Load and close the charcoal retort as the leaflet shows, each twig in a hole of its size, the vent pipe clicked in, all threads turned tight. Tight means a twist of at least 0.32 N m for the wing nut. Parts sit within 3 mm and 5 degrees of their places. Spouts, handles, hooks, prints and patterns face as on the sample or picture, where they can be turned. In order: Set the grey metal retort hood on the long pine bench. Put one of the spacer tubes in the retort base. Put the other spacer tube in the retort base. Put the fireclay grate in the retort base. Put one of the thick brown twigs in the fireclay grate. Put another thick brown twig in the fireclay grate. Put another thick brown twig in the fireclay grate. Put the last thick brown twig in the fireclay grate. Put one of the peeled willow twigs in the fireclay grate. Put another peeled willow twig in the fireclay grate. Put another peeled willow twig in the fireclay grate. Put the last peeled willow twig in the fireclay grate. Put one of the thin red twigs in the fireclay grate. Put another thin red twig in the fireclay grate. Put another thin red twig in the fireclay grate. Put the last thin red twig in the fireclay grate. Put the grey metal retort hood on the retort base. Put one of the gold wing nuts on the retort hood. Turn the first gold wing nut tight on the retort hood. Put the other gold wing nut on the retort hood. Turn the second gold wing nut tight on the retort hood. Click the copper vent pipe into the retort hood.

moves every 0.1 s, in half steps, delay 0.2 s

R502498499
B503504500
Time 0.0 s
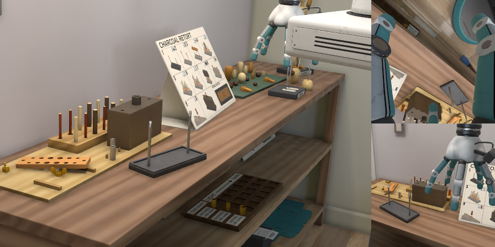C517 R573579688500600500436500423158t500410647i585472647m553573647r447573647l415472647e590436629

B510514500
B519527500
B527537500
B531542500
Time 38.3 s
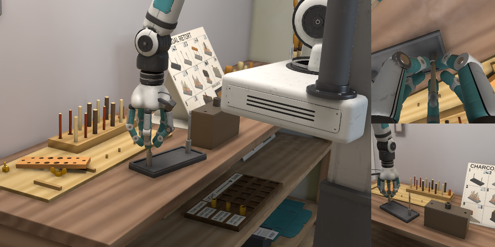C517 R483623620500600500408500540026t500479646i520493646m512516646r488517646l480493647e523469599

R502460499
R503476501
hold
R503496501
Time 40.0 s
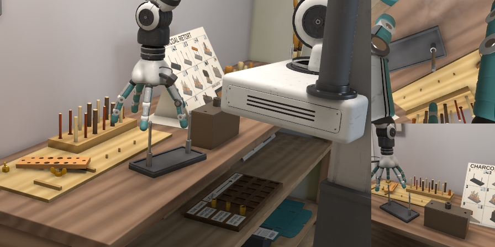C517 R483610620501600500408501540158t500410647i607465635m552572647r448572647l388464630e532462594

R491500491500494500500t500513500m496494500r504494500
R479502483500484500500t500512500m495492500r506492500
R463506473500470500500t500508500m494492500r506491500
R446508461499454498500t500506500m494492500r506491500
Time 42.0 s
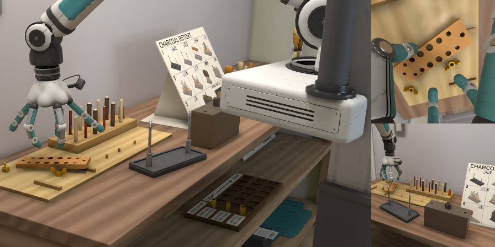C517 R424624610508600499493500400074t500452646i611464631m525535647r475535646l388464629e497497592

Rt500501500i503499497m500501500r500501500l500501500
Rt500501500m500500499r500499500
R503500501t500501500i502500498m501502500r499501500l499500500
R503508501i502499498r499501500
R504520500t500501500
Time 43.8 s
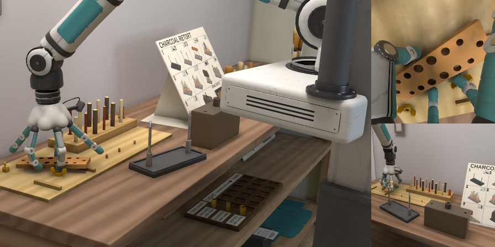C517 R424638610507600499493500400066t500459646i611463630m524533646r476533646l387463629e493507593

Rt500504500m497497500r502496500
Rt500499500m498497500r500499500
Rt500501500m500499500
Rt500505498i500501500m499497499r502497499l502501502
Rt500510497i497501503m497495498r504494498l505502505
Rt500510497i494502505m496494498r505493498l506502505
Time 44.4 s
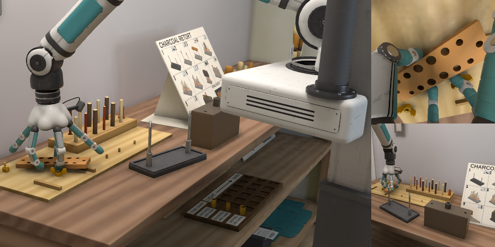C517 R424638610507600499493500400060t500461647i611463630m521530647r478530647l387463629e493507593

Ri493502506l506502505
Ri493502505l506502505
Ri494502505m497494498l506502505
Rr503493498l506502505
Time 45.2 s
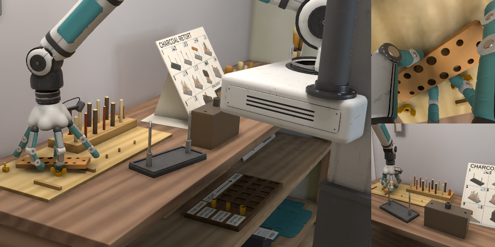C517 R424638610507600499493500400057t500464646i600468640m521530646r479530646l399468639e493507593

R517452499503516501500i498501501m499495499r501495499
R537438498503530501500t500507498i497501502
R556430498503544501500i496501502m499496499
R573428497503558501500
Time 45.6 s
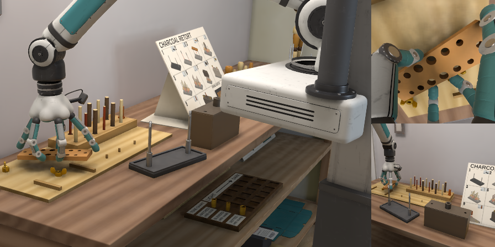C517 R425631610507600500487501401057t500463647i596469642m521530646r479529646l401468640e496500592

R582430497504568500500i498500501
R585434498504574500500i498501501
R586438500503580501500l499500499
R588444505504584503500
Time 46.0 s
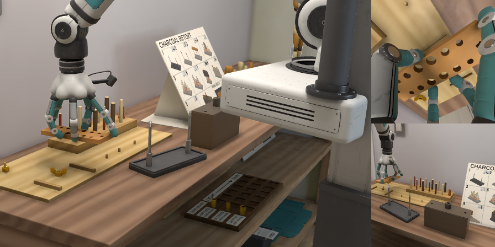C517 R440616610505600500448503414057t500463647i594470643m521530646r479530647l401468640e507482591

R590448513504584503500m499495499l500501500
R591456524503584501500t500506498l503501501
R591464535503586501500
R590474546503584501500l504501502
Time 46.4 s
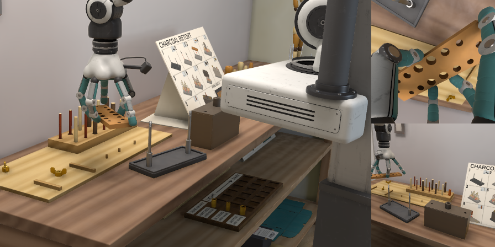C517 R458604611503600500408503460057t500463647i594470643m521530646r479530647l400468640e523467589

R587484554501580502500l505501503
R584496562501574502500
R583504565500566500500
R572514559500554500500
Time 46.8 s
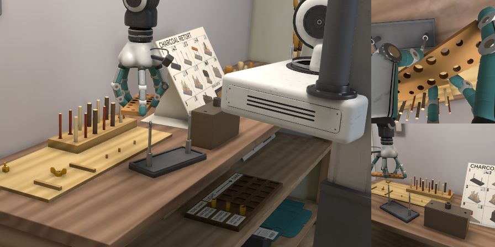C517 R477599620501600500403501522057t500463647i594470643m521530646r479530647l405469642e537459591

R558522548502542499500
R536524530502526499500
R518520511500514500500
R508510503
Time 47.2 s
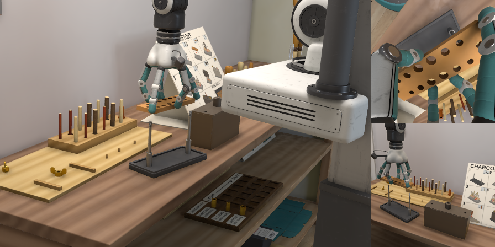C517 R493603634501600500422501563057t500463647i594470643m521530646r479530647l406469643e541459598

hold
hold
R501504497502498499500
R499512498504498498500m500495499r501494498
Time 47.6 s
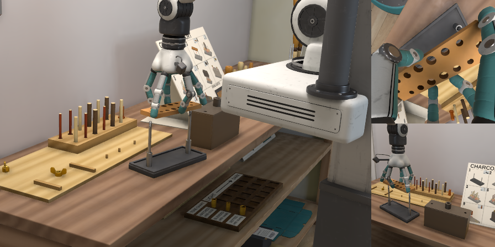C517 R495605635501600500425501566057t500463647i594470643m521530646r479530647l406469643e541459599

R499516498
R502516499
R504516500
R504518500
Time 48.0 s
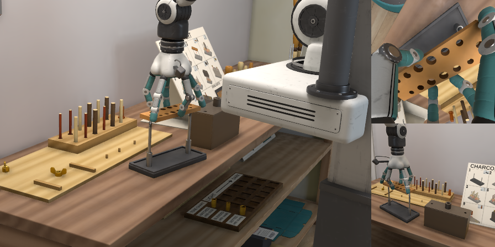C517 R494608634502600501424500565057t500463647i594470643m521530646r479529646l406469643e538461600

R502530499
R502540499
R503548501
R503552501
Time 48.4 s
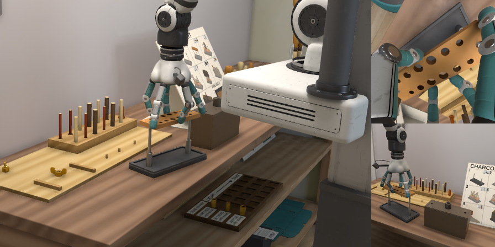C517 R494614634502600501424500565057t500463647i594470643m521530646r479529646l406469643e534464603

R502550499
R502542499
R504528500
R504516500
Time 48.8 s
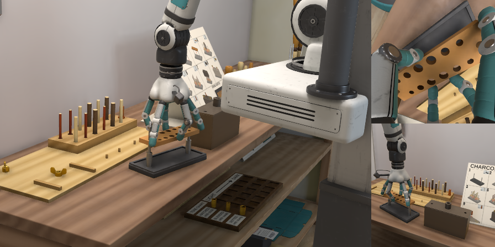C517 R494626634502600501424500565057t500463647i594470643m521529646r478529646l406469643e527471608

hold
hold
R502498499
hold
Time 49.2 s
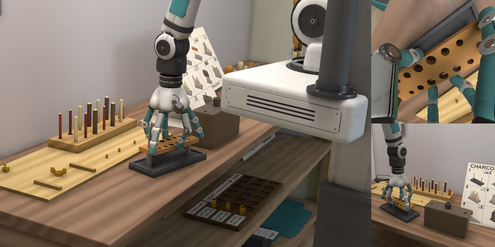C517 R494629634501600501424500565057t500463647i594470643m521529646r479529646l406469643e526473609

hold
Rm501495499r500495499
hold
Rt500503499i499500501m500498499r500497499l501500500
Rt500501500i500501500m499500500r501500500l500499500
Rt500499500i499500500m500501500r500501500l500500501
Ri499500500m501501500r499501500l500500501
Rt500499500l501501500
Rt500499500m502501500r499501500
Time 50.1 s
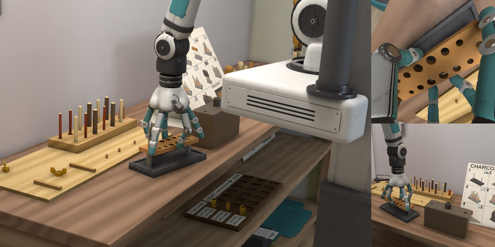C517 R494629634501600501424500565059t500461647i594470643m521530646r478530647l405468643e525473609

Rt500495500i501500500m503504500r497504500l504501502
Ri508497495m503504500r497504500l487496491
Rt500497500i513495491l484495488
Ri513495491l480494484
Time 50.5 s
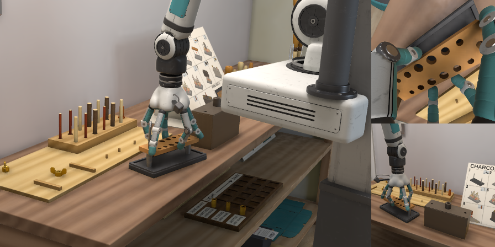C517 R494629634502600502424500565067t500457647i596469642m524533646r476533647l406469644e526472609

R503496501i511496491l489497491
R503488501i507498494l495498495
R504474500
R505460497l496499496
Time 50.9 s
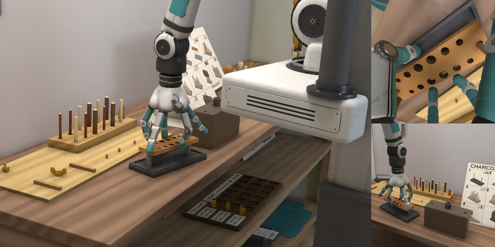C517 R494629634501600501424500565070t500457647i609464632m525535646r475535647l392465634e526472609

R515460493l492498493
R531472486
R533488485l494498494
R520504491l498499498
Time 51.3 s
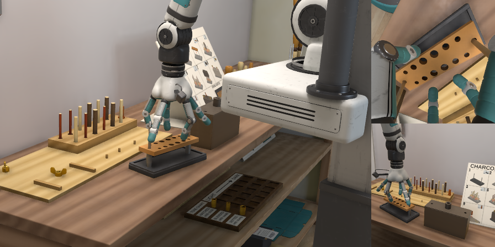C517 R496621633501600502424500565070t500457647i612464630m525535646r475535647l391465632e530468606

R508510498
hold
R502500499
hold
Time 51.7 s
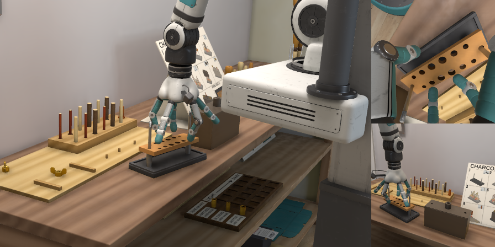C517 R500622631501600501424500565070t500457647i612464630m525535646r475535647l386463628e532466605

hold
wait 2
R503498501t500493502i497501503m504506502r496506502l504501504
Rt500479504i488504509m513518504r487518504l513504510
Rt500465502i479507514m522530502r478530502l522507515
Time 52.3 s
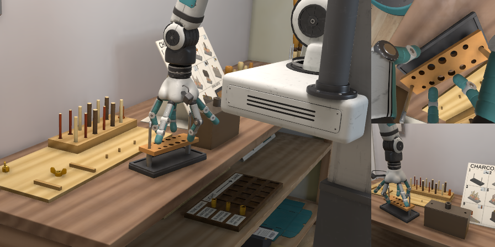C517 R500622631501600501424500565071t500456647i612464630m525535647r475535647l387463629e532466605

Rt500461497i477507514m523531498r477531498l523508514
Rt500474496m516522496r484522496
hold
hold
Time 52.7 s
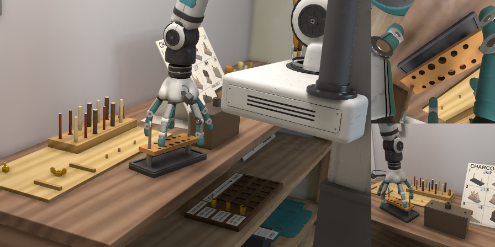C517 R500622631501600501424500565148t500417649i591470644m548566649r452566649l409470644e532466605

Rt500499499
R501498502t500505499i497501500m499499499r501499499l503501500
R499494507t500510500i494502500m497496500r503496500l506502500
R497486517t500512500i492503500m495493500r505494500l508502500
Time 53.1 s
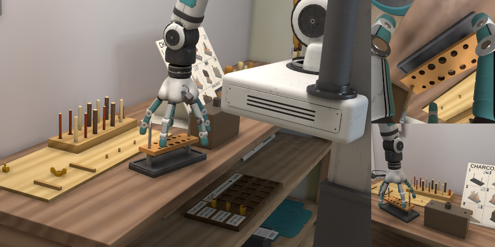C517 R500622631501600501424500565158t500411647i586472647m552572647r447572647l414472646e532466605

R491474533500498500500t500510500i491503500m495492500r505493500l509503500
R487464548t500506500i490503500m494492500r506492500l510503500
R483454563500496500500t500504500i490503500m494492500r506492500l510503500
R478448572498494501500t500503500i490503500m494491500r506492500l510503500
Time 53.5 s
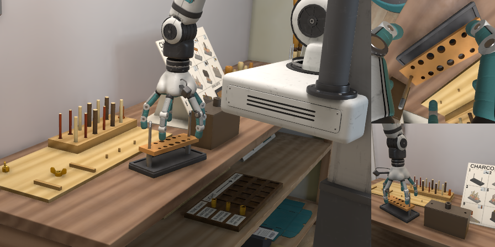C517 R498618636501600501423500564141t500424647i576475647m547564647r453565647l424475647e533466605

R475444578498494501500t500504500i489504500m493491500r506491500l511503500
R469444581500494500500t500506500i489504500m493491500r506491500l511504500
R462450579501494502500t500507500i489504500m493491500r506491500l511504500
R454458577501494502500t500508500i490503500m493491500r506491500l511504500
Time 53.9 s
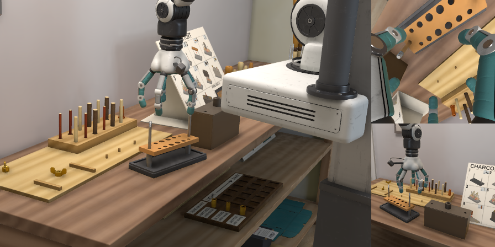C517 R491606655501600500421501561118t500430647i562480647m538552647r461553647l438480647e537465609

R445466572500492500500t500508500i489503500m493490500r506491500l511503500
R434474566500492500500t500508500i489503500m493490500r507491500l511503500
R424486560501494502500t500508500i489504500m493490500r507491500l511503500
R418498551501494502500t500509500i489504500m493490500r507491500l511504500
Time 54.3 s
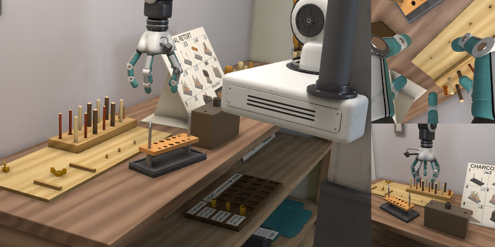C517 R481599669501600500418501557097t500439647i551483647m531543647r468544647l449484647e535468613

R416508546501494502500t500510500i489504500m493490500r507490500l511504500
R417516541501494502500t500510500i488504500m493490500r507490500l512504500
R430522535t500511500i488504500m493491500r507490500l512504500
R447528525501498502500t500511500i488504500m493491500r507490500l512504500
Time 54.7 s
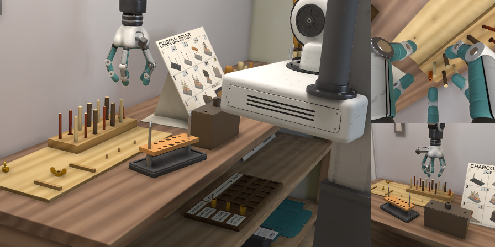C517 R462599680500600500415500553071t500450647i538488647m523531647r476533647l462488647e526479620

R471526514t500511499i489504499m493490499r507490499l511504499
R488520508t500511499i494502499m497495499r507490499l506502499
R499508503t500511500i494502500m497495500r504495500l506502500
Rt500511500i495501500m498496500r503496500l505501500
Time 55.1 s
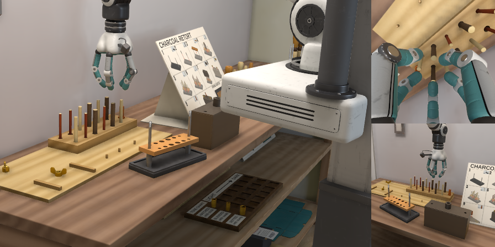C517 R452605685500600500414500552041t500465646i524492647m514520647r485520647l476492647e518492625

Rt500511500i496501500l504501500
Rt500502499i494502498m496495498r504494498l505502498
Rt500501500i499500500m499499500r501499500l501500500
R502500499500498500500t500502500
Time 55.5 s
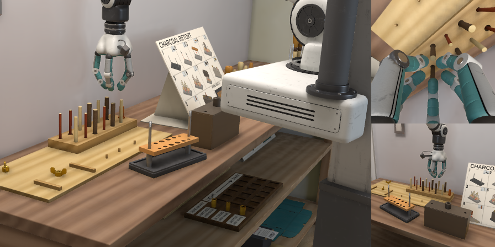C517 R452606685500600500414500552026t500477646i519494646m512516646r488516647l481494646e518492625

R502506499t500503500i498501499m498498499r502498499l502501499
R503514501t500507497i491503495m495493495r505493495l509503495
R503528501t500502500i501500500m501501500r499501500l499500500
R503540501
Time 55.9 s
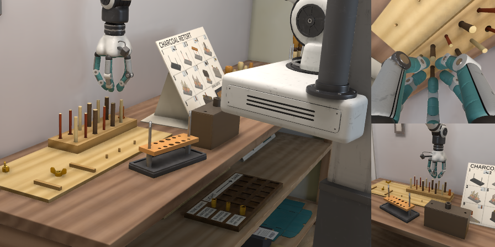C517 R452607685500600500414500551022t500479646i517494646m511514646r490514646l482494646e517493625

R502546499m503505503
R502540499
R504530498
R503518501
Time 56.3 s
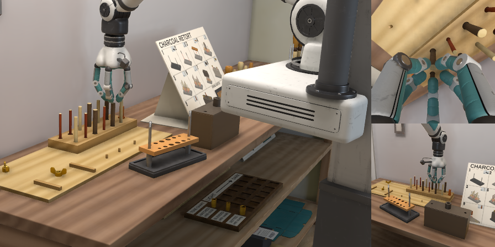C517 R452616685500600500414500551023t500480646i518494646m511516646r488516646l481494646e516497626

hold
R502500499
Rt500501500i499500500m499499500r501499500l501500500
Rt500504500i496501500m497496500r503496500l504501500
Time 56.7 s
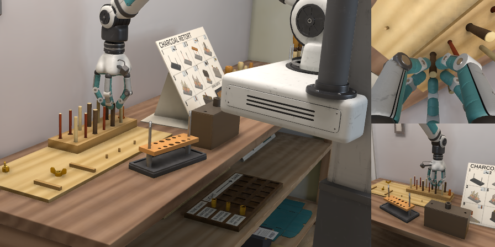C517 R452620685500600500414500551024t500480646i519494646m511516647r488516646l481494646e515500627

Rt500504500
Rt500504500i496501500m497496500r503496500l504501500
Rt500504500i496502500m497495500r503496500l504502500
Rt500504500i496502500r503496500l504502500
Rt500504500i496502500m497495500r503496500l504502500
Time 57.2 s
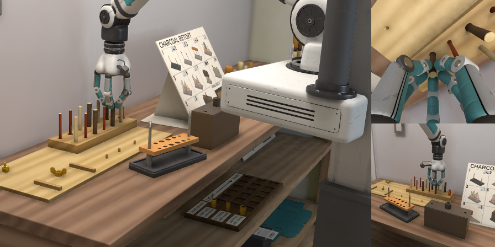C517 R452620685500600500414500551014t500485646i515495646m509512647r491512647l485495646e515500627

Rt500499500i495501500m499499499r501499499l503501500
Rt500502498i497501498m497496497r503496497l503501498
Rt500507496i492503495m494491494r506492494l509503495
Rt500511494i487504491m491487491r509487491l514504491
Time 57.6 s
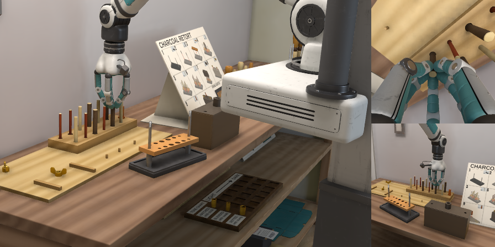C517 R452619685500600500414500551011t500486647i512496648m507510648r492511647l487496647e515500627

Rt500511494i485505490m490487490r510487490l515505490
hold
Ri486504491l514505491
Rr509488491
hold
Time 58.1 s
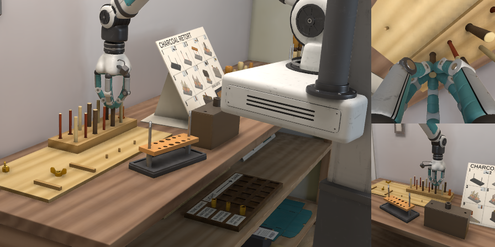C517 R452620685500600500414500551007t500488646i511496646m507509647r493509646l488496646e515500627

hold
R504486500
R504474500
R502460499
R505452496
R517446479
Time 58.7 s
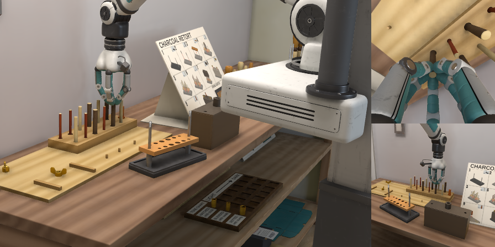C517 R452616685500600500414500551007t500488646i511496646m507509647r493509646l488496646e515498627

R533446458
R549452435500498500500
R560462421
R566470414499498498500
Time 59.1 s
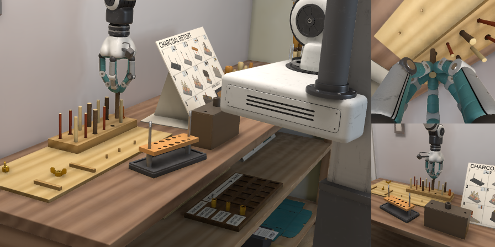C517 R457605679500600501414499551007t500488646i511496646m507509647r493509646l488496646e519488622

R565474412499498498500
R565474412500496500500
R568474413
R568476413497498499500
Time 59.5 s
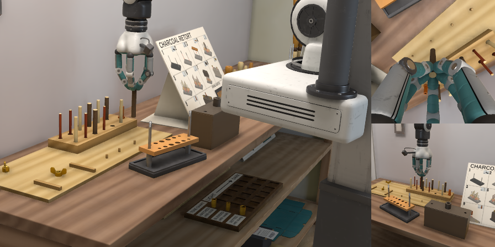C517 R470599660500600501413499549007t500488646i511496646m507509646r493509646l488496646e529471611

R566480414497498499500
R559490424
R549504435499498498500
R532516461
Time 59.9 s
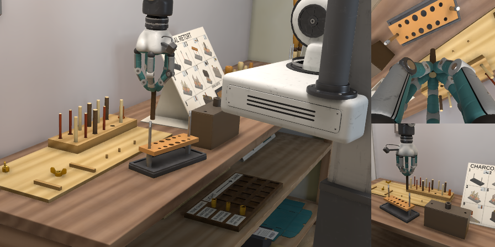C517 R484595641499600501412499548007t500488646i511496646m507509646r493509646l488496646e540460599

R515518484
R505512496
R504504498
hold
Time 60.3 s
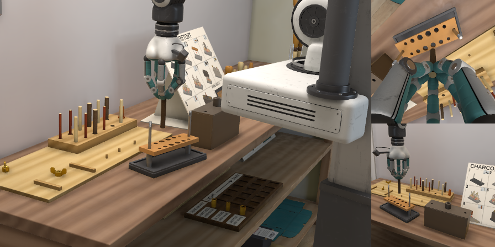C517 R490598634500600501412500547007t500488646i511496646m507509646r493509646l488496646e543457595

hold
R503508501499500503500
R504520503
R504528503
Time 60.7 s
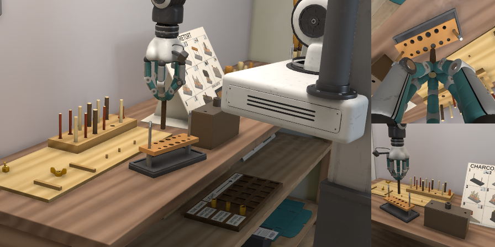C517 R490598634500600501412500547007t500488646i511496646m507509646r493509646l488496646e543457595

R503532501
R504528498r508488492l515504491
R502522499
R502526499
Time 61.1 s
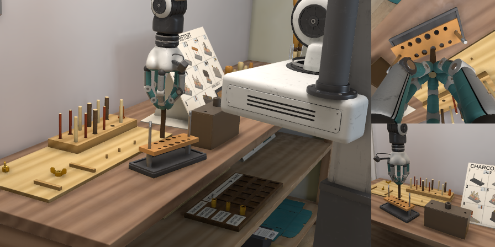C517 R490605634499600500412499547007t500488646i511496646m507509646r493509646l488496646e540459598

R503532501
R504542500
R503546501
R502536499
